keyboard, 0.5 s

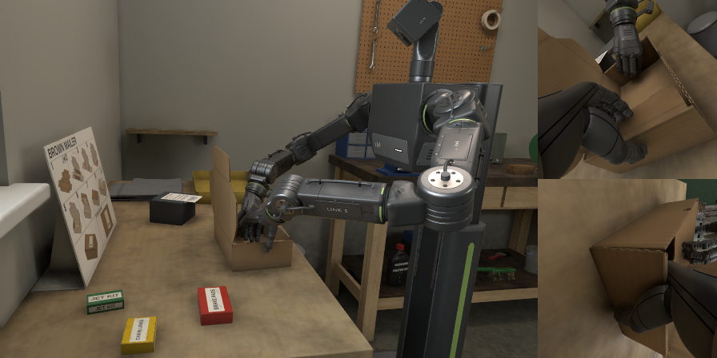R -73 402 1106, -63 77 -6, 33 19 -93, 6, tips 14 32 103, 17 50 104, 4 51 104, -10 50 102, -23 50 92. L 0 361 907, -10 98 15, 51 19 -84, 40, tips 14 -15 104, 18 -65 106, 3 -69 105, -10 -74 102, -23 -75 92. Base. Camera 1221, 1 21 98, 100 -5 0

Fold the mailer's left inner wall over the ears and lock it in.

R> d1 r1 x6 L> d1 f21 s10 k10 e6 j4 x40 thumb 4 -18 -13 index -1 17 -6 middle 0 15 -3 ring 0 13 0 little 0 13 0
